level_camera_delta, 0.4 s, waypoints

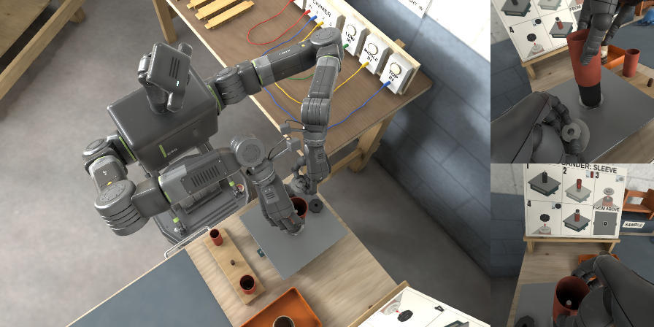R 87 890 295, 45 89 7, 15 0 -99, 46, tips 15 16 124, 21 77 125, 4 78 126, -13 71 122, -28 73 109. L 109 985 402, -36 91 -19, -43 1 90, 13, tips 18 -28 106, 17 -66 108, 7 -45 63, -10 -43 56, -22 -42 51. Base. Camera 1099, -4 90 43, 100 5 0

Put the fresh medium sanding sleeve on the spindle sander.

R500550500500500500485t501517497i499491499m500490498r500500500l500500500 L500500500500500500487t501489496i502510496m500500500r500500500l501501500 B500500500
